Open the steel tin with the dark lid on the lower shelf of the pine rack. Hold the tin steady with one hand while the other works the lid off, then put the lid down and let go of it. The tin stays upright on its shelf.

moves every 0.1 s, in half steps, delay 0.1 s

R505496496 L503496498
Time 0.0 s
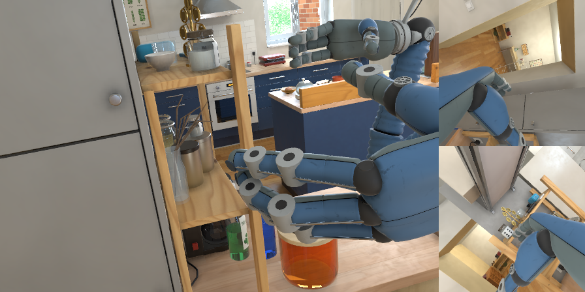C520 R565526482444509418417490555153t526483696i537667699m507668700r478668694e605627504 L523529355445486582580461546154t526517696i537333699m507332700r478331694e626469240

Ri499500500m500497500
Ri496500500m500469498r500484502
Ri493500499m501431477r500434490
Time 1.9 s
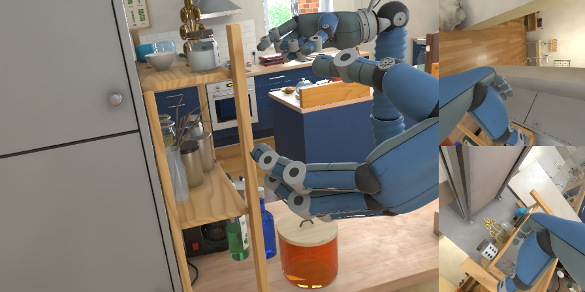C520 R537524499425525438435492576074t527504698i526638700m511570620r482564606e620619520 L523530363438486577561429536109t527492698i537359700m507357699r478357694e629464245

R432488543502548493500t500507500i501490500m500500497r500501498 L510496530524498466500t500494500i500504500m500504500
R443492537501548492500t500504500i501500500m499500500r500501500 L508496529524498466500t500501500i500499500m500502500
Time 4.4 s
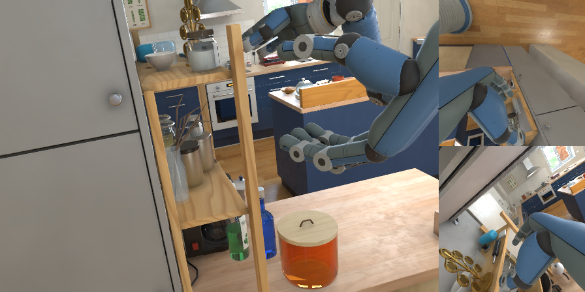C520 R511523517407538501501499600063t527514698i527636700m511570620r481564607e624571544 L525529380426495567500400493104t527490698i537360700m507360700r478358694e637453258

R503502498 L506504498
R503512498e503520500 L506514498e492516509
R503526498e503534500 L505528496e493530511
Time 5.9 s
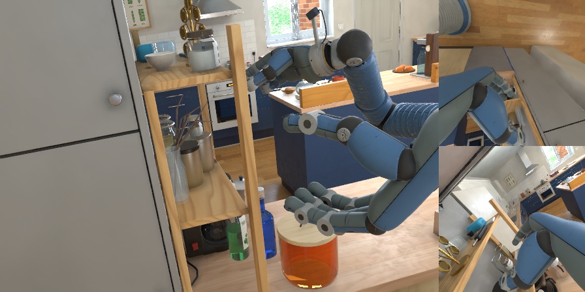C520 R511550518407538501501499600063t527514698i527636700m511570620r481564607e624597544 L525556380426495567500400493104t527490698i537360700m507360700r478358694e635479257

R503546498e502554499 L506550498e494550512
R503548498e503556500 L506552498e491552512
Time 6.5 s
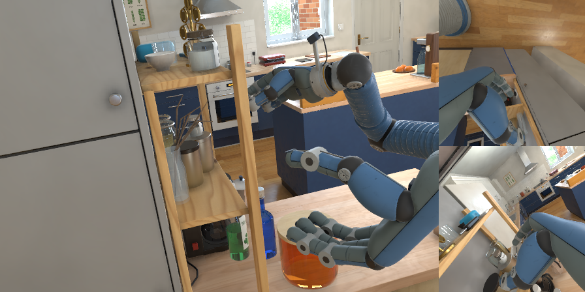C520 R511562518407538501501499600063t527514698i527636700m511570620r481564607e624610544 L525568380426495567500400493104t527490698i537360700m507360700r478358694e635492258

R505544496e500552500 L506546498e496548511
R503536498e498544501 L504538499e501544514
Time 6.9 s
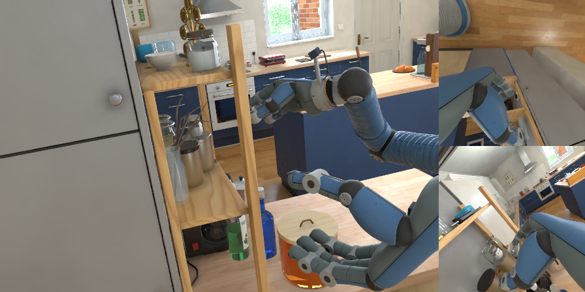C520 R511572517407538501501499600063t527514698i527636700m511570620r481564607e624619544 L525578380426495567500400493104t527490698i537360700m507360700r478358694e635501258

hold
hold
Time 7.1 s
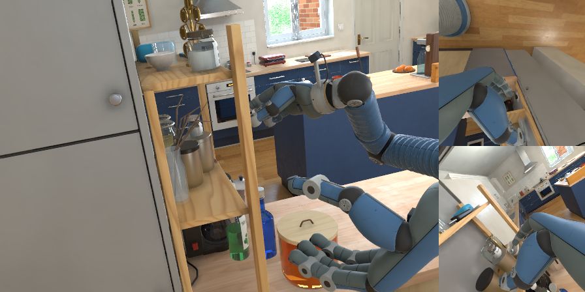C520 R511573517407537501501499600063t527514698i527636700m511570620r481564607e623621544 L525579380426495567501400493104t527490698i537360700m507360700r478358694e637503258

R503498498
hold
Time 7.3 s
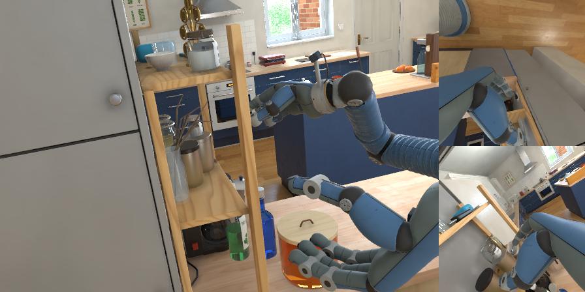C520 R512573517407538501501499600063t527514698i527636700m511570620r481564607e623621544 L525579380426495567501400493104t527490698i537360700m507360700r478358694e637503258

hold
R473502488i500499500e503474508
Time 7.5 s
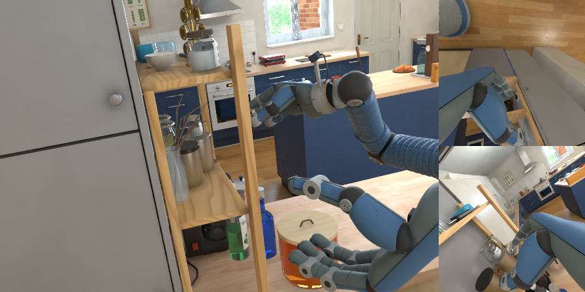C520 R511573517407538501501499600063t527514698i527636700m511570620r481564607e623621544 L525579380426495567500400493104t527490698i537360700m507360700r478358694e637503258

R444506477t500501500e501434512
R416510467500500500500e489410511
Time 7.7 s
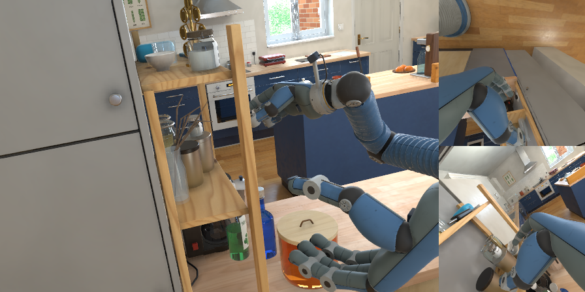C520 R509573517407537501501500600063t527514698i527635700m511570620r481564607e624620544 L525579380426495567500400493104t527490698i537360700m507360700r478358694e637503258

R407510461e474406505
R403512464498500501500
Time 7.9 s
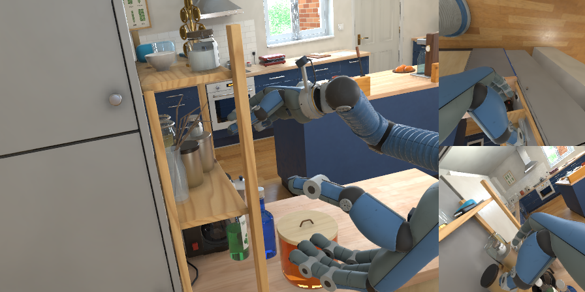C520 R501575514407538501501500600062t527514698i527635700m511570620r481564607e623612545 L525579380426495567501400493104t527490698i537360700m507360700r478358694e637503258

R403516469
R407522481
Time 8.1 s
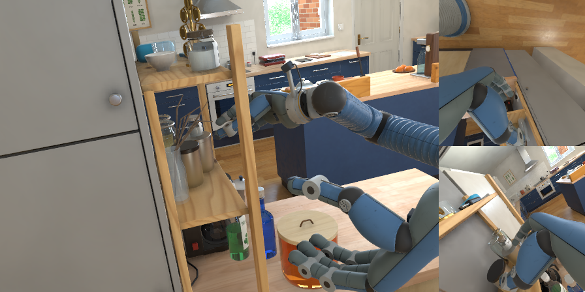C520 R492576511407538502502500600062t527515698i527635700m511570620r481564607e620603545 L524579380426495567501400493104t527490698i537360700m507360700r478358694e636503258

R414526491
R428526495
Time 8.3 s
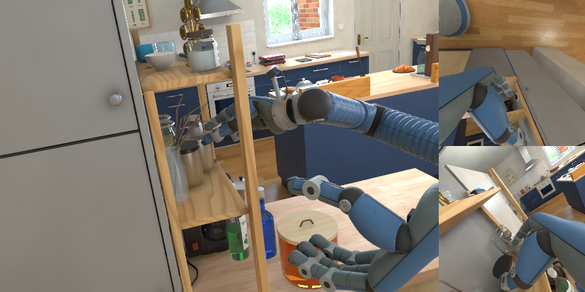C520 R483579510407537502502500600062t527515698i527635700m511570620r481564607e616596544 L525579380426495567500400493104t527490698i537360700m507360700r478358694e636503258

R440524498
R455518497
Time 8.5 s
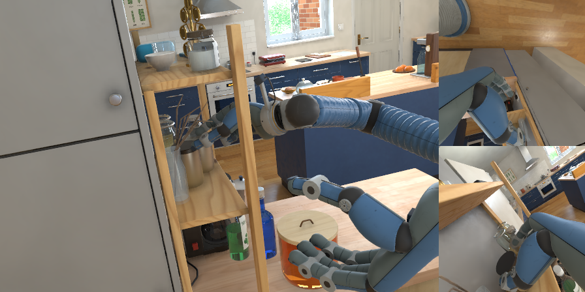C520 R476581509407538502502500600062t527515698i527635700m511570620r481564607e613592543 L525579380426495567500400494104t527490698i537360700m507360700r478358694e636503258

R466514499
R473510498e484494495
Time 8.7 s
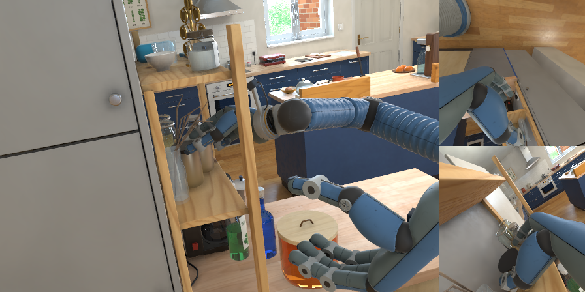C520 R472583509407537501502500600062t527515698i527635700m511570620r481564607e611590542 L525579380426495567500400494104t527490698i537360700m507360700r478358694e636503258

R476510498
R482508499
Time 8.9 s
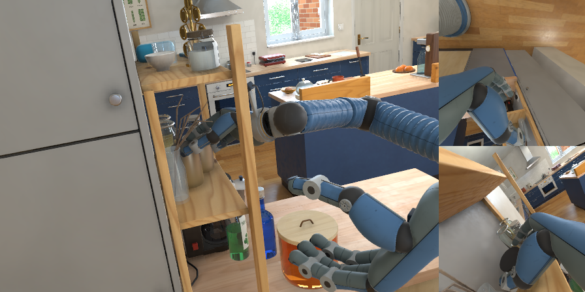C520 R469584509407537501501500600062t527515698i527635700m511570620r481564607e610589542 L525579380426495567500400493104t527490698i537360700m507360700r478358694e637503258

hold
R499502498i499501500
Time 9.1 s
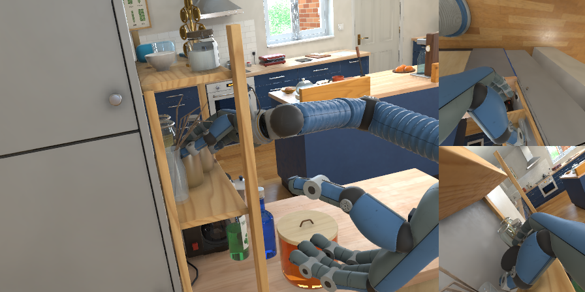C520 R468585509407537501501500600061t527515698i527634700m511570620r481564607e609589541 L525579380426495567500400493104t527490698i537360700m507360700r478358694e637503258

hold
Ri499502500
Rt500501500i499499500
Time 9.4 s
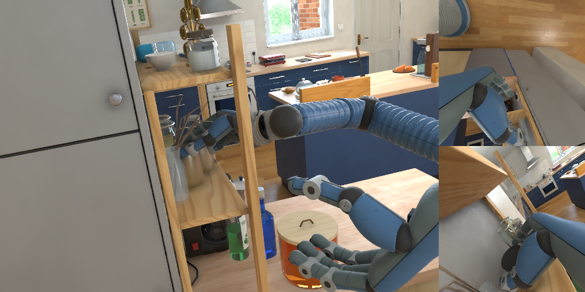C520 R467586509407537501501500600061t527515698i527634700m511570620r481564607e608588541 L525579380426495567500400493104t527490698i537360700m507360700r478358694e637503258

R503498500t500505500i499496500
R504498502
R504498505t499504500i499501500
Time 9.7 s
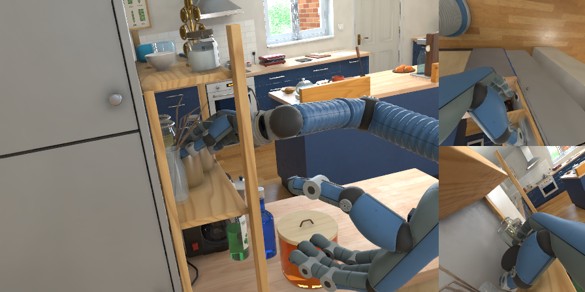C520 R467586509407537502501499600059t527516698i527633700m511570620r481564607e608589541 L525579380426495567500400493104t527490698i537360700m507360700r478358694e637503258

R505500504497498500500t499504500 L503498498
R505500504t500504500
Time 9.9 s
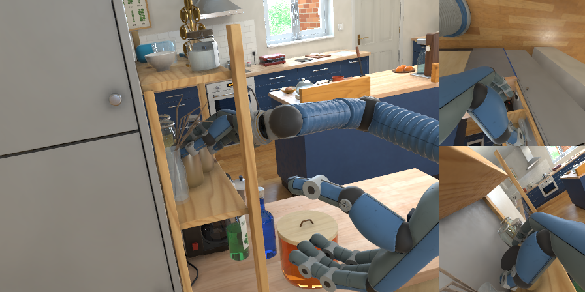C520 R467586510407537501501500600055t527519698i527631700m511570620r481564607e609589541 L525579380426495567500400493104t527490698i537360700m507360700r478358694e637503258

R505500504t500504500
Rt500504500
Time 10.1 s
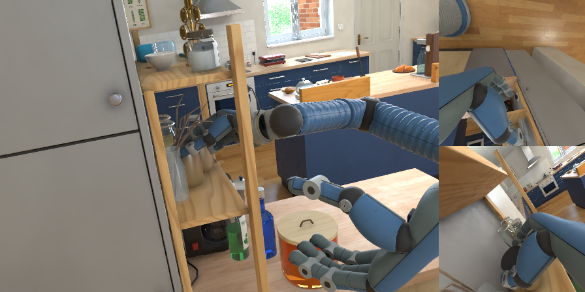C520 R467586510407537501500500600053t526522698i527631700m511570620r481564607e609590542 L525579380426495567500400493104t527490698i537360700m507360700r478358694e637503258

Rt500499500i499500500
Rt501507499i500492499m500500497r500500498
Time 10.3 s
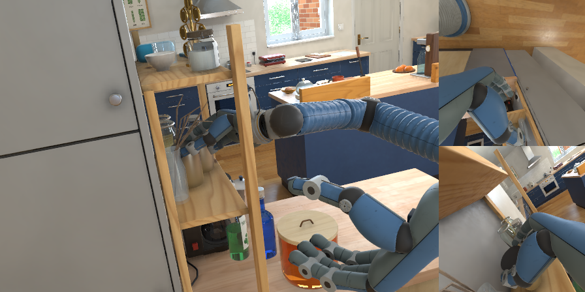C520 R467586510407537500500500600051t526523698i527631700m511570620r481564607e609590542 L525579380426495567500400493104t527490698i537360700m507360700r478358694e637503258

Rt501516498i501484498m500499495r500500495
Rt501521497i501480498m500499495
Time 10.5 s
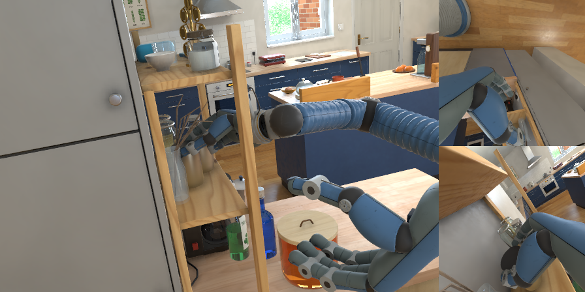C520 R467586510407537500500500600050t527524698i528629700m511570618r482565605e610590542 L525579380426495567500400493104t527490698i537360700m507360700r478358694e637503259

Rm500500495r500500495
R504498499t501523497i501478498m500500495r500500495
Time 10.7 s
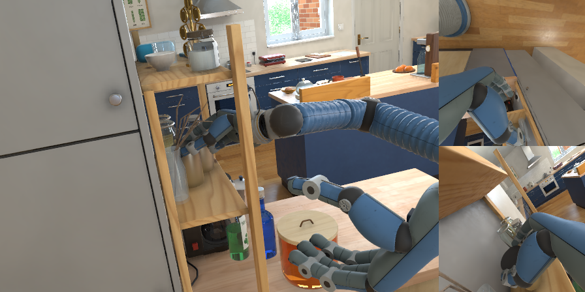C520 R467586510407537500500500600048t527525698i528628700m511570615r482565602e610590542 L525579380426495567500400493104t527490698i537360700m507360700r478358694e636503259

Rt501522497m500500495r500501495
R506494495m500500495r500501496 L504498505505500494500e479512499
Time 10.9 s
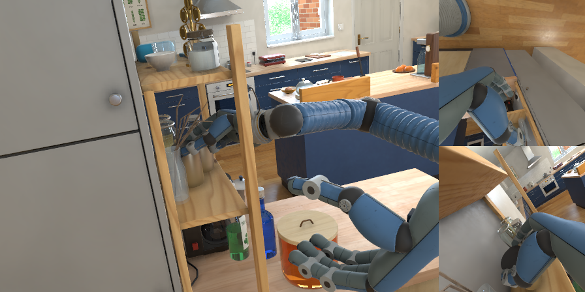C520 R467586510407537500500500600048t526525698i528628700m511570611r482565598e610590542 L525579380426495567500400493104t527490698i537360700m507360700r478358694e637503258

R511490489m500500495r500501496 L503498513512500486500e457532477
R522488473497496500500t502522497m500500495r500501496 L503498523522500476500e434554460
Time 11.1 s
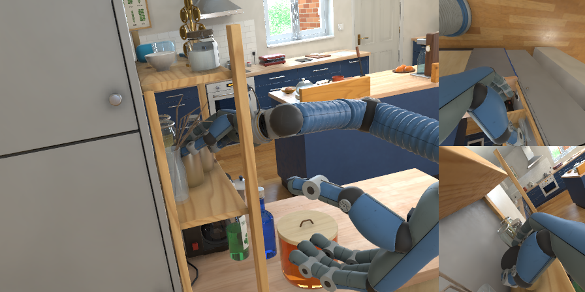C520 R467586510407537500500500600048t526525698i527628700m511570608r481566595e610590542 L525579381426496567498400492104t527490698i537360700m507360700r478358694e636503258

R534488456497490500500m500501496r500501496 L501498527527500469500e418572450
R543490451500478500500 L503498530530500467500e412580452
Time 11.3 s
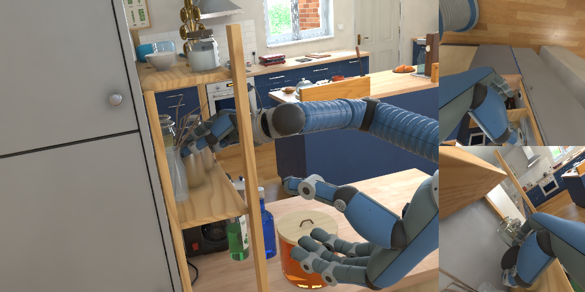C520 R469585508407538499499501600048t525525698i527628700m511570604r481566593e610590542 L525580383425498567490401486104t527490698i537360700m507360700r478358694e632507255

R546492462500466500500m500502497r500502498 L503496533531500468500e414582458
R546494474500458500500 L504498535533500467500
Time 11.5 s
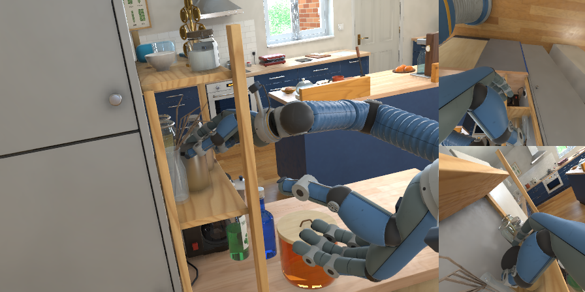C520 R473585503408538493493501600048t525525698i526628700m511571603r481567591e612592543 L524580386425500566480405477104t527490698i537360700m507360700r478358694e626513250

R544494481498452501500 L503496536534498469500
R542494480498452501500 L501498534534498469500
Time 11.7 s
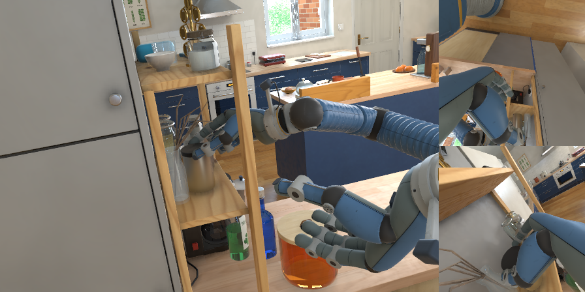C520 R476585500410539481480501598049t525525698i526628700m511572601r481568590e618600545 L525580389425502566470410468104t527490698i537360700m507360700r478358694e620519247

R541492478500452503500 L502498532534500469500
R537492476500452503500 L502498532534500469500
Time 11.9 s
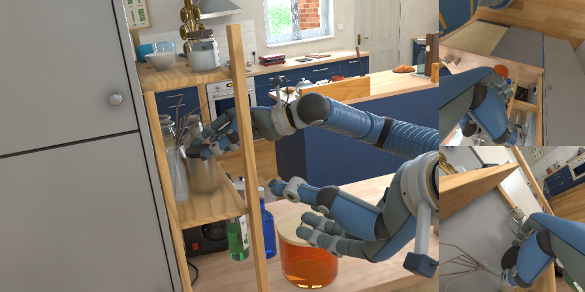C520 R480585498414539468466502594049t525525698i527628700m511572601r481568590e624609546 L524580392424503565462417459104t527490698i537360700m507360700r478358694e615524245

R532492475500452503500 L502498532535500470500
R524492476500452503500 L502498532535498470500
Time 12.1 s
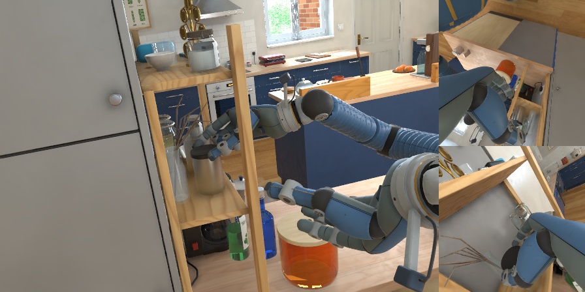C520 R483585495419539456453501588049t525525698i526628700m511572601r481568590e630616546 L524580395424505565454426451104t527490698i537360700m507360700r478358694e609531242

R518492478498452504500 L503498533535498470500
R513494477498454504500 L503498533535498470500
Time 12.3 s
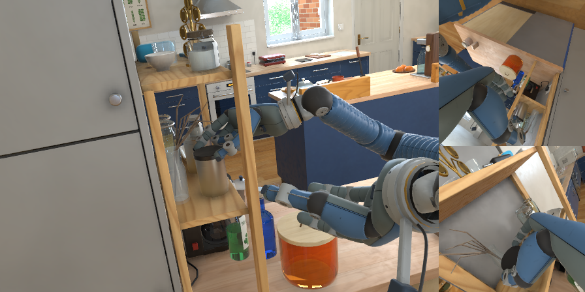C520 R485585493425539447443501582049t525525698i526628700m511572601r481568590e633622546 L524580397424505565449434445104t527490698i537360700m507360700r478358694e605537242

R510494477498454504500 L503498533535500470500
R509492475500454503500 L503498533536500472500
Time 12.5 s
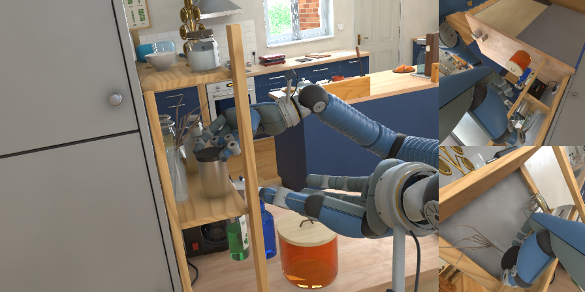C520 R486585490435539434429501571049t525525698i526628700m511572601r481568590e635625545 L524580401424506564443448437104t527490698i537360700m507360700r478358694e602542241

R509492475498454501500 L505498532536500472500
R508492474498454501500 L505498532536498472500
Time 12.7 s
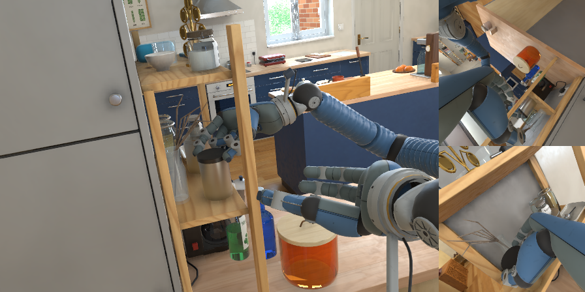C520 R487585487446539425420501559049t525525698i526628700m511572601r481568590e636625545 L524580405424506565439461431104t527490698i537360700m507360700r478358694e598549241

R508492474498456501500 L506498534535498470500
R506492472498456501500 L504500538534498471500
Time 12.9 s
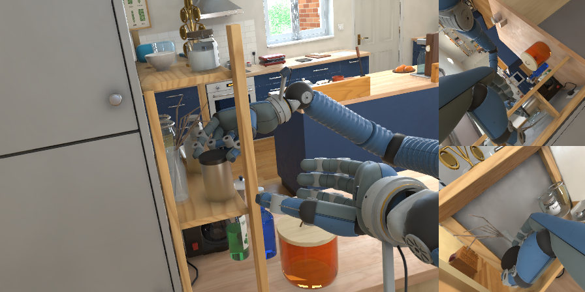C520 R488585484457538418412502547049t525525698i526628700m511572601r481568590e634625545 L524580407424506564436475427104t527490698i537360700m507360700r478358694e594555241

R505494471498456501500 L505498542534500471500
R502494470498458501500 L508498562532500475500
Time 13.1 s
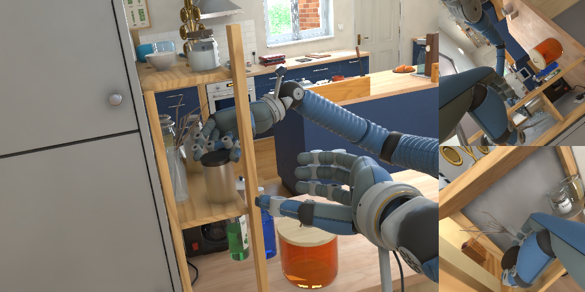C520 R489585482469538413406502534049t525525698i526628700m511572601r481568590e632622545 L524580411424507564435488425104t527490698i537360700m507360700r478358694e591561241

R502494473500462503500 L511498590528500478500
R504496479500472503500 L515500617519500485500
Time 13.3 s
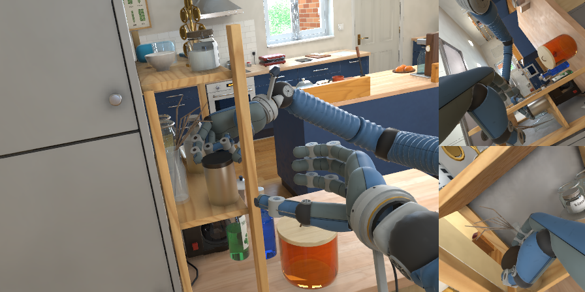C520 R490585479481538409402502521049t525525698i526628700m511572601r481568590e629619545 L524580416424507565435501424104t527490698i537360700m507360700r478358694e587567244

R504502489498484501500 L513500631
R506504495498494501500 L504502623
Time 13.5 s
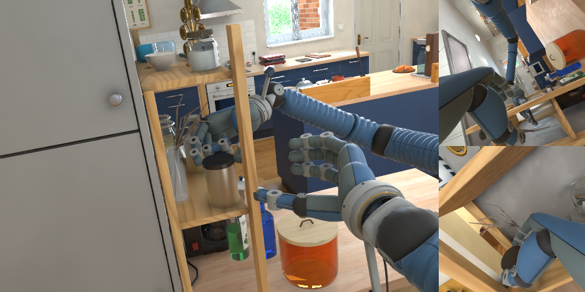C520 R490585477488538408401501513049t525525698i526628700m511572601r481568590e626615545 L524581424424508565436508424104t527490698i537360700m507360700r478358694e583568252

L491504606
L474510578
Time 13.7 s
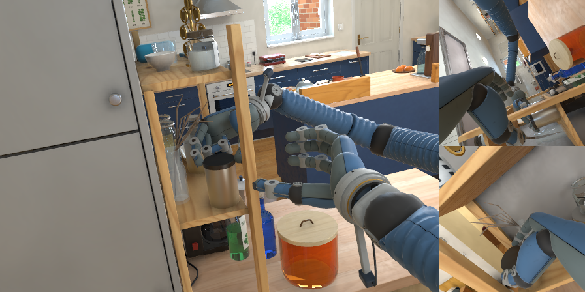C520 R491585477491537408400500510049t526525698i527629700m511572601r481568590e625615545 L524581439424508565436510424104t527490698i537360700m507360700r478358694e580564263

L464512561
L470508536
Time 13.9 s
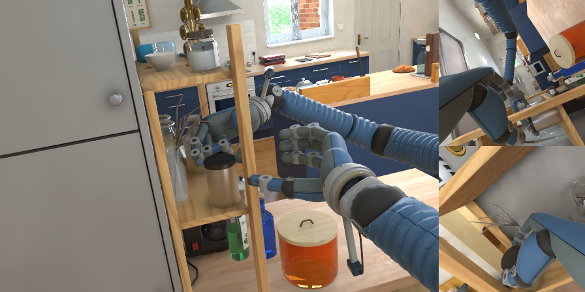C520 R491586477491537408401500510049t526525698i527629700m511572601r481568590e625615545 L521582446424508565436509424104t527490698i537360700m507360700r478358694e578564271

L483502518
R502500496
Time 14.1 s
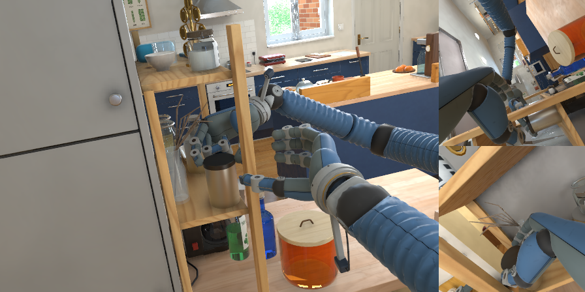C520 R491585477491537408401500510049t526525698i527629700m511572601r481568590e625615545 L518583449424508565436509424104t527490698i537360700m507360700r478358694e575568275

L507496499
L507496499501500502500
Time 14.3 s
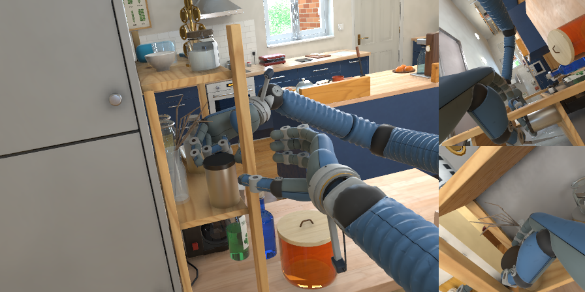C520 R491585477491537408401500510049t527525698i527628700m511572601r481568590e625615545 L517583449424507565435509424104t527490698i537360700m507360700r478358694e575570276

hold
hold
